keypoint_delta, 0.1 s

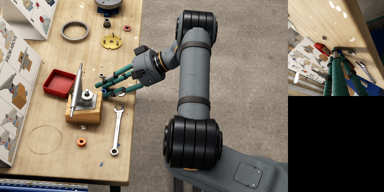R -76 1053 882, -82 57 -4, 57 82 3, 33. Camera 1076, 4 77 63, 100 -5 0

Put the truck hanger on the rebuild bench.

R504491500499497499504505499
